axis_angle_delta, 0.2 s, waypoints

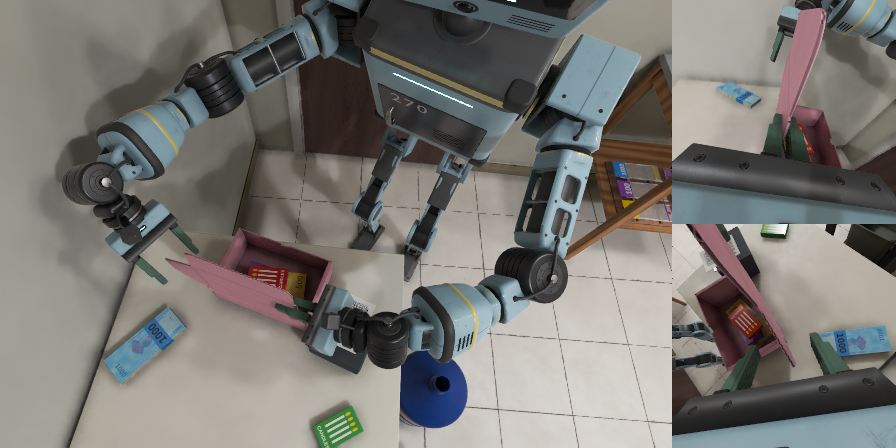R 678 -275 195, 8 56 -83, 99 -15 -1, 70. L 637 -48 190, 13 -94 -30, -99 -14 1, 7. Base. Camera 760 119 921, -39 -21 -90, -51 86 2

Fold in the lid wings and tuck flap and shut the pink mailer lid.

right position: -1.6 -0.2 -0.4; rotation: 0.99 -0.16 -0.05 0.1
left position: 0.0 0.0 0.0; rotation: 0.19 -0.02 -0.98 0.1; gripper: 0.0
